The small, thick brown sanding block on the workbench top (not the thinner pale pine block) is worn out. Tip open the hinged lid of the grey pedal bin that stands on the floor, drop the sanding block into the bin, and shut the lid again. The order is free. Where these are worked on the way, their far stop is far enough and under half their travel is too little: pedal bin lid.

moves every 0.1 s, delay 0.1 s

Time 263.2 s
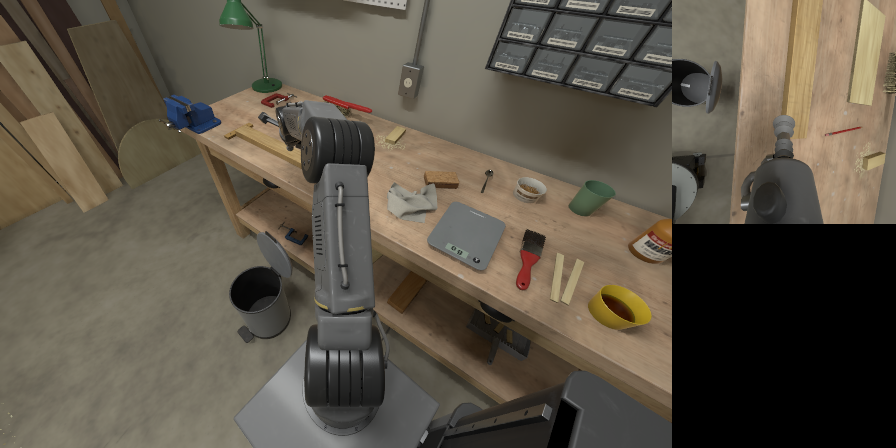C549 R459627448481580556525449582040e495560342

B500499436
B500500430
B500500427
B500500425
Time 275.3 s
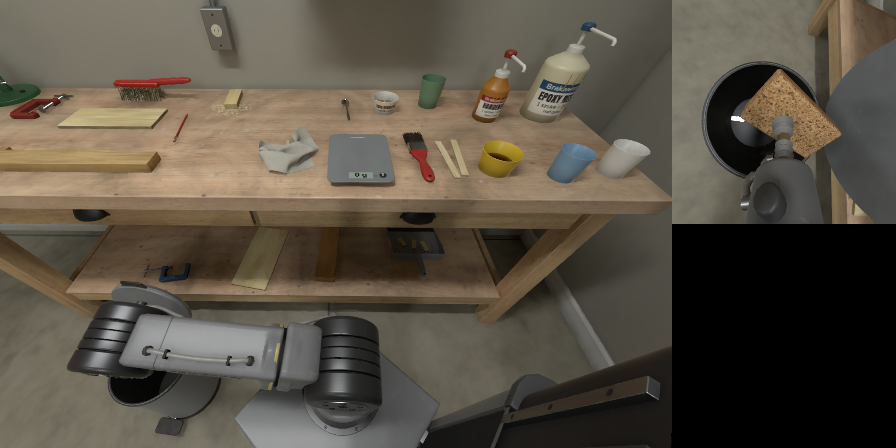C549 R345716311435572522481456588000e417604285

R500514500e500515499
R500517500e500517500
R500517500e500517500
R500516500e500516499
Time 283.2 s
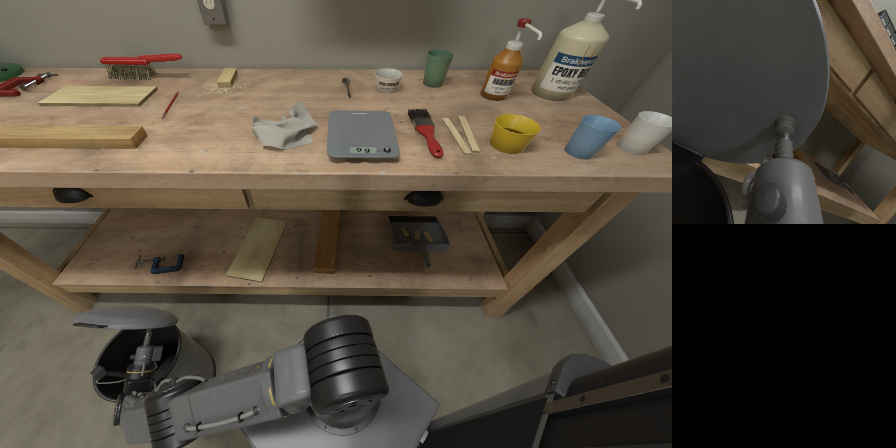C549 R365691323502460592557425466000e425650268

hold
hold
hold
hold
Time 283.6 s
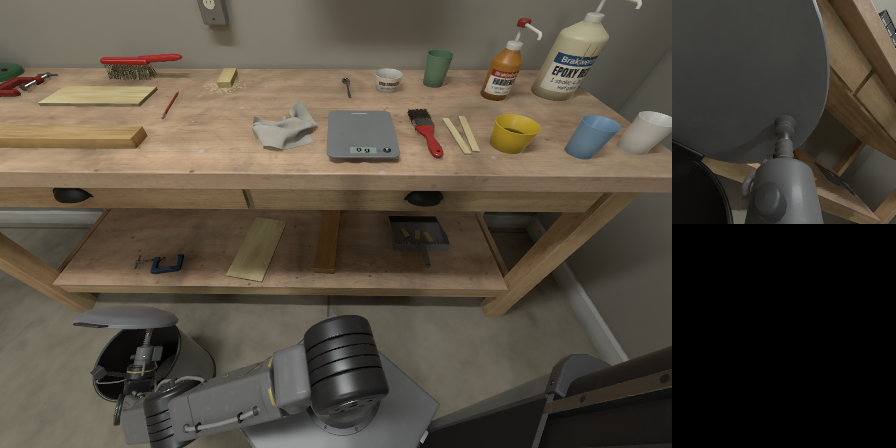C549 R365691323502460592557425467040e425649268

hold
R499500499
R496500495498499499500
R492501490496497499500
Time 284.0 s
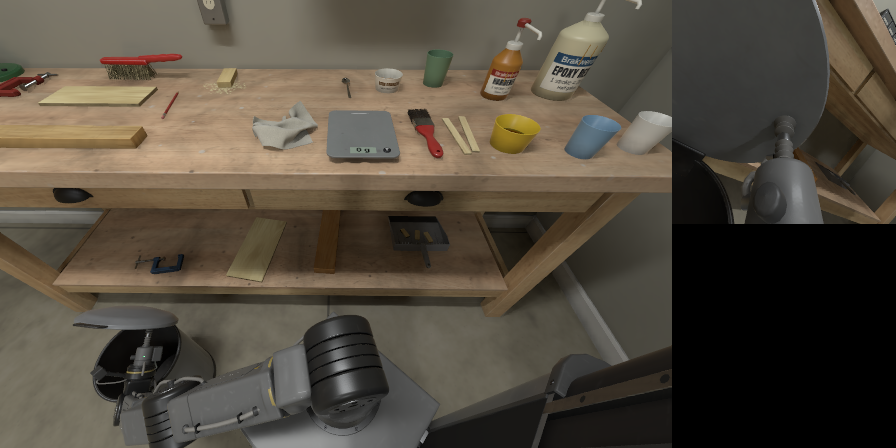C549 R364692322501461592557425467040e424648267

R487503483494494498500
R483505477492492497500
R481506474491491496500e501492482
R479508472489490496500e501493482
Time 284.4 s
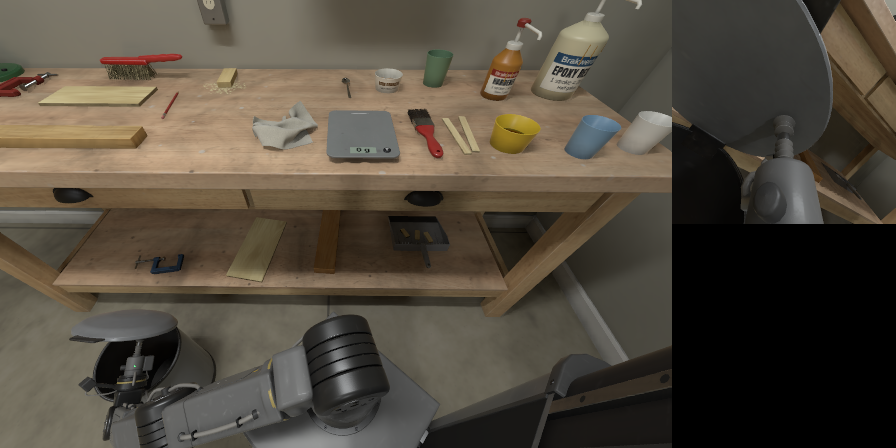C549 R357693313489473596556419483040e424645261

R479510471489489496500
R480511471490488496500
R481512470490488496500
R481512471491487496500
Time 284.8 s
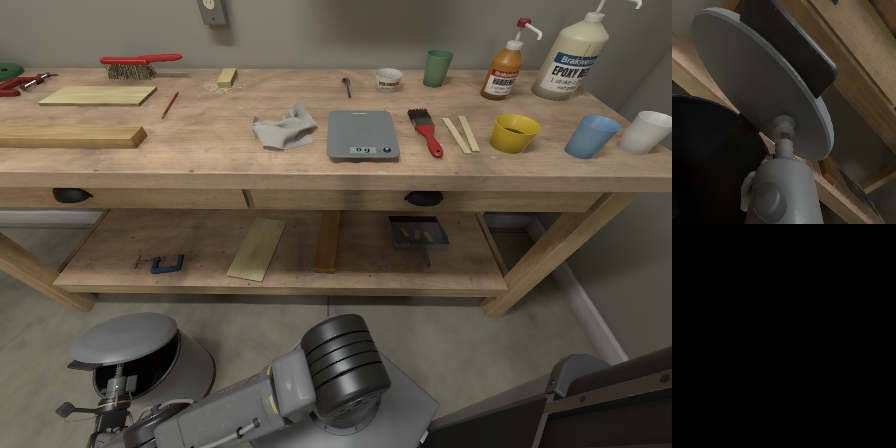C549 R349698301473487596553415503040e425643255

R481515471491487496500
R483518472491487496500
R489523474491488496500
R493526477492489496500
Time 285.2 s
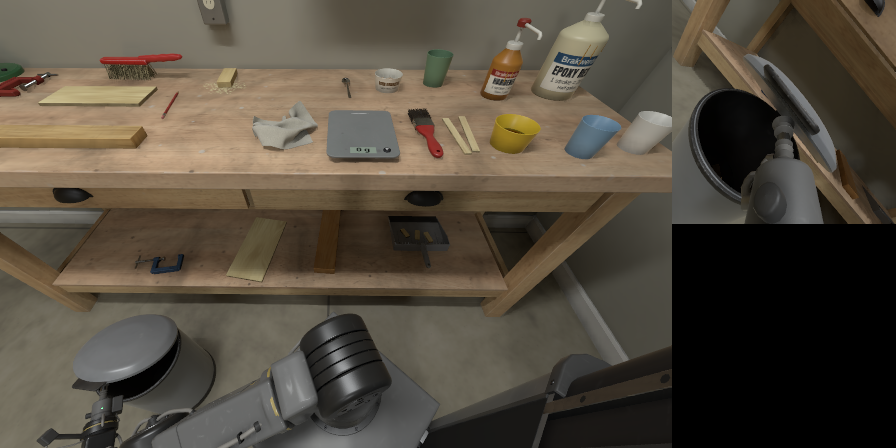C549 R341705289455502589545414525040e427644252

R497528482492490495500
R499529485492490495500
R499525489493491496500
R500521494494492496500e502500494
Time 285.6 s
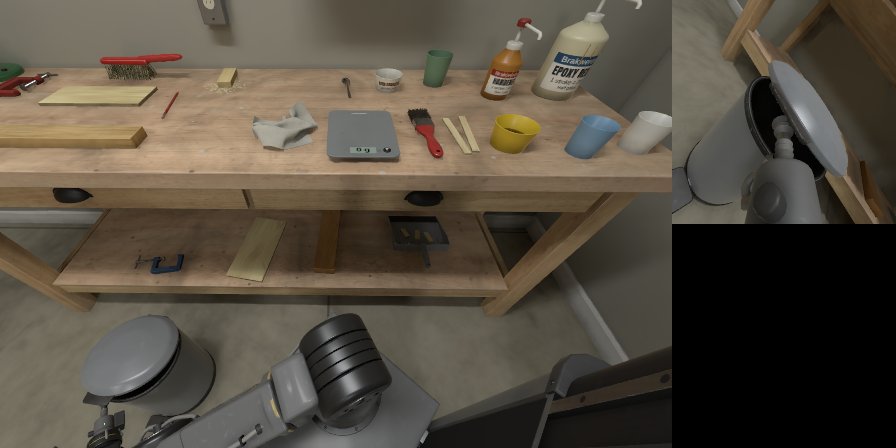C549 R340717281443516581534415541040e428647251

R500517497494493496500e501497493
R500514498495494496500e501496496
R500510499496495497500
R500508499497496498500
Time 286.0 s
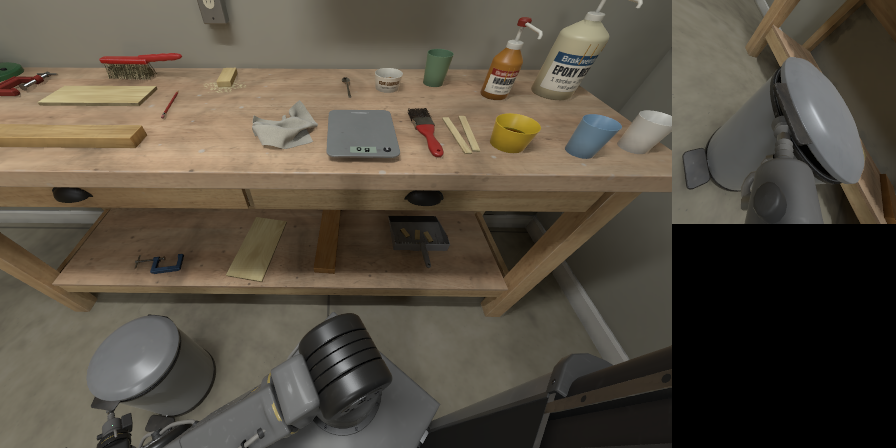C549 R340725279436526572524418551040e429646249

R500506500
R500504500
R500502500
R500502500
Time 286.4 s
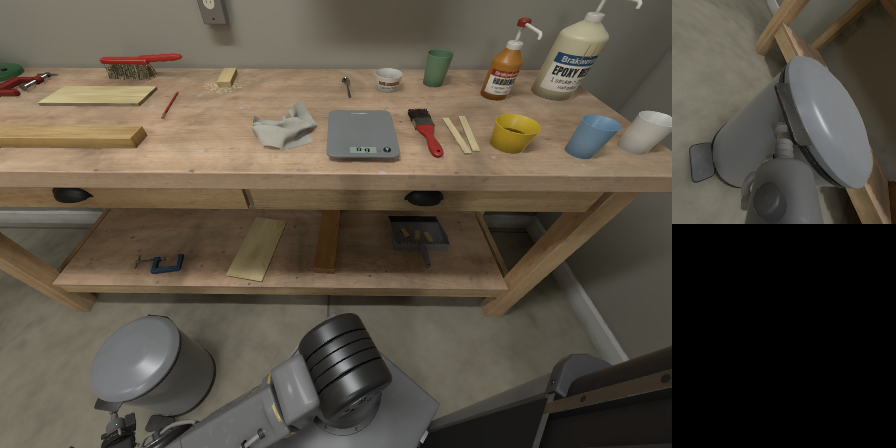C549 R340727279435527571523418553040e429647249

R500503500
R500503500
R500503500
R500503501
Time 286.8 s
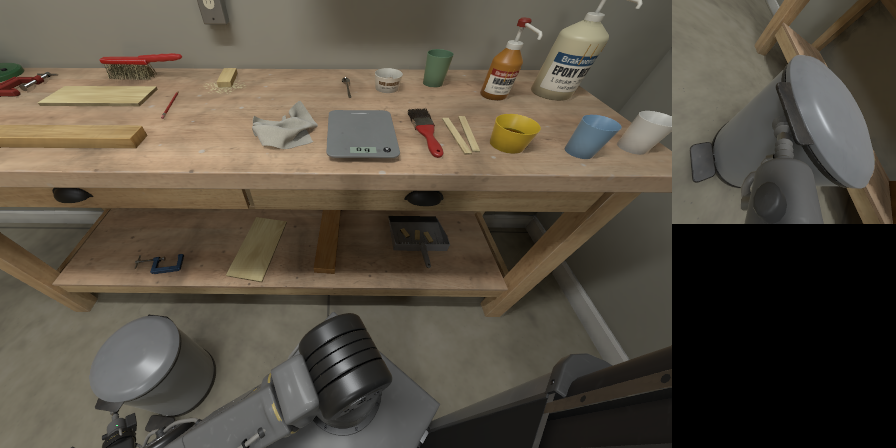C549 R340728279435527571523418553040e429648250

R500502501
R500502500
hold
hold
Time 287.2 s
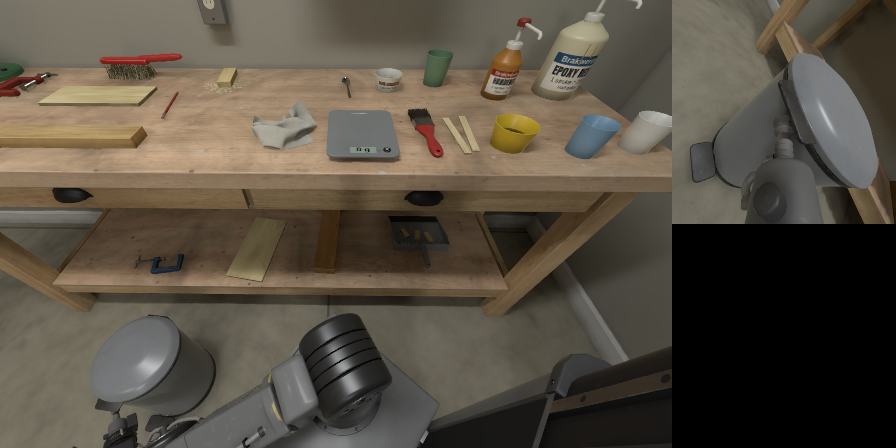C549 R340729279435527571523418553040e430650251

hold
R504503494
R510505486
R515500475502501500500
